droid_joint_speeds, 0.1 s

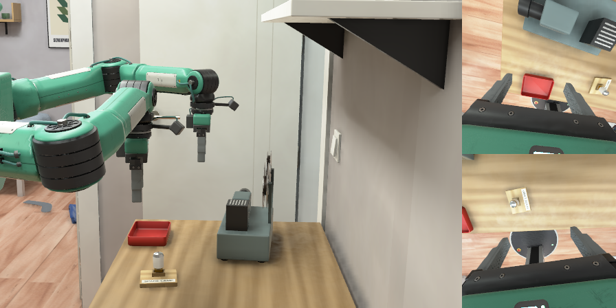R joints 93 41 -82 119 -83 98 -101, 480 -144 1054, 0 0 -100, 0 -100 0, 110. L joints 102 40 -97 88 -81 91 -138, 650 233 1052, -1 0 -100, -9 -100 0, 94. Torso joints 631. Base. Camera 531 -1445 1414, 12 97 -21, 99 -12 1

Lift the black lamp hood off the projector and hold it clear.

[0.00, 0.00, 0.00, 0.00, 0.00, 0.00, 0.00, 0.00, -0.14, -0.51, -0.04, -0.41, -0.08, -0.16, -0.11, 0.18, -0.002, 0.000, 0.000, 0.00]
